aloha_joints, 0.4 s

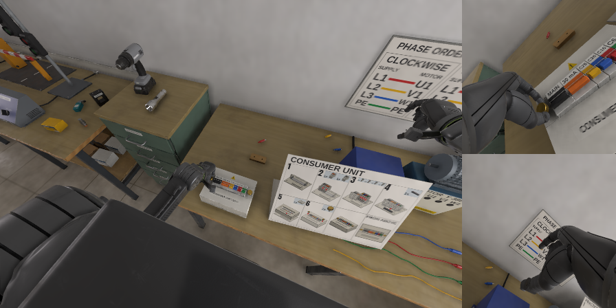R joints 73 69 -71 119 32 -57 64, 584 -275 1192, 46 0 -89, 89 0 46, 42, tips 13 2 104, 13 77 105, 5 37 63, -8 34 56, -18 33 50. L joints -18 18 -6 119 6 -63 16, 393 229 860, 0 0 -100, -100 -1 0, 7, tips 12 -25 104, 14 -52 106, 6 -38 58, -8 -34 53, -18 -34 47. Torso joints 847. Base. Head 22 55. Camera 120 25 1506, 53 22 -82, 37 -93 0
[-0.309, 0.316, -0.099, 2.085, 0.104, -1.102, 0.276, 0.09, 0.012, -0.025, 0.104, 0.014, -0.052, 0.106, 0.006, -0.038, 0.058, -0.008, -0.034, 0.053, -0.018, -0.034, 0.047, 1.277, 1.205, -1.236, 2.083, 0.556, -0.992, 1.115, 0.52, 0.013, 0.002, 0.104, 0.013, 0.077, 0.105, 0.005, 0.037, 0.063, -0.008, 0.034, 0.056, -0.018, 0.033, 0.050, 0.847, 0.000, 0.000, 0.000, 0.383, 0.960]

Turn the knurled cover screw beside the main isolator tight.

[-0.309, 0.317, -0.099, 2.084, 0.105, -1.101, 0.275, 0.00, 0.009, -0.040, 0.102, 0.018, -0.037, 0.101, 0.006, -0.038, 0.057, -0.008, -0.034, 0.053, -0.018, -0.034, 0.047, 1.277, 1.204, -1.236, 2.083, 0.556, -0.992, 1.115, 0.52, 0.013, 0.003, 0.105, 0.013, 0.077, 0.105, 0.005, 0.037, 0.063, -0.008, 0.034, 0.056, -0.018, 0.033, 0.051, 0.847, 0.000, 0.000, 0.000, 0.383, 0.960]
